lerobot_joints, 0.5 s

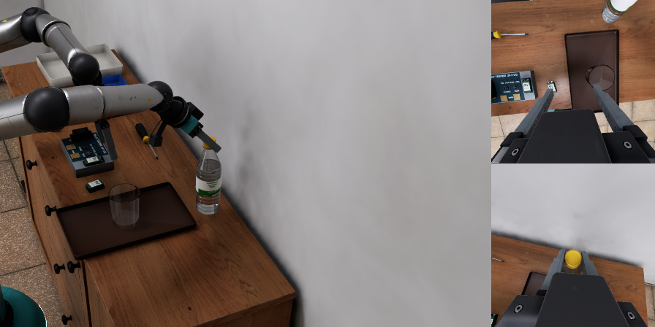R joints -53 139 39 80 107 -35 23, 614 -261 229, 63 10 -77, 14 -99 -1, 31. L joints 104 3 -94 89 95 -83 86, 394 -110 183, 17 -5 -98, 0 -100 5, 80. Torso joints 204. Camera 19 -1542 1160, 39 72 -57, 89 -45 5
{"right_j1.pos": -53.0, "right_j2.pos": 138.7, "right_j3.pos": 39.2, "right_j4.pos": 80.4, "right_j5.pos": 107.0, "right_j6.pos": -35.2, "right_j7.pos": 23.3, "right_grip.pos": 38, "left_j1.pos": 104.1, "left_j2.pos": 3.1, "left_j3.pos": -94.1, "left_j4.pos": 88.9, "left_j5.pos": 94.7, "left_j6.pos": -83.2, "left_j7.pos": 85.8, "left_grip.pos": 100, "t1.pos": 203.7}

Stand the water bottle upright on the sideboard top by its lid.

{"right_j1.pos": -56.3, "right_j2.pos": 135.6, "right_j3.pos": 38.0, "right_j4.pos": 72.3, "right_j5.pos": 107.7, "right_j6.pos": -35.4, "right_j7.pos": 21.2, "right_grip.pos": 0, "left_j1.pos": 104.1, "left_j2.pos": 3.1, "left_j3.pos": -94.2, "left_j4.pos": 88.9, "left_j5.pos": 94.7, "left_j6.pos": -83.2, "left_j7.pos": 85.8, "left_grip.pos": 100, "t1.pos": 203.8}
